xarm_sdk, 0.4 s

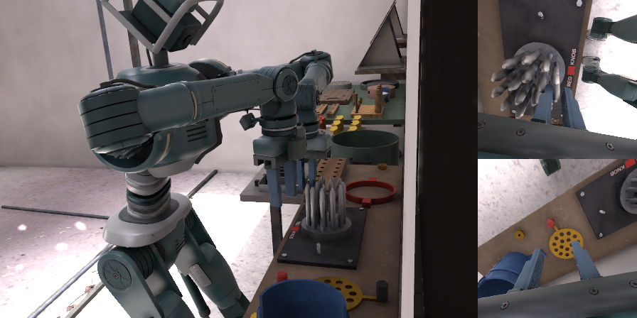R 374 -232 200, 1 0 -100, 30 95 0, 44. L 369 8 127, 0 0 -100, -99 14 0, 15. Base. Camera 585 -1039 540, -33 90 -30, 94 32 -8
right.set_servo_cartesian([373.6, -232.3, 199.6, 179.8, 0.5, 162.7])
right.set_gripper_position(338)
left.set_servo_cartesian([369.0, 8.1, 127.3, -179.8, -0.2, -97.8])
left.set_gripper_position(116)
base.move(0.0, 0.0, 0.0)

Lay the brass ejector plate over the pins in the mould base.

right.set_servo_cartesian([371.7, -235.2, 176.8, 179.8, 0.5, 149.8])
left.set_servo_cartesian([369.9, 20.7, 160.1, -179.9, -0.2, -97.8])
left.set_gripper_position(217)
